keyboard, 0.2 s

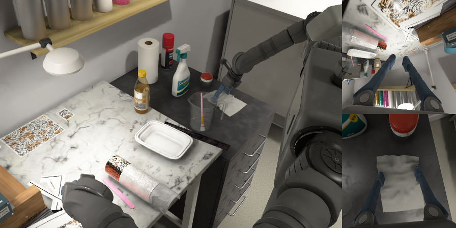R 314 1029 1361, -23 94 24, 72 0 70, 93. L -194 760 563, -26 71 66, -96 -24 -12, 22. Camera 1047, 4 65 76, 100 -6 0

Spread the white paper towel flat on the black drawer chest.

-
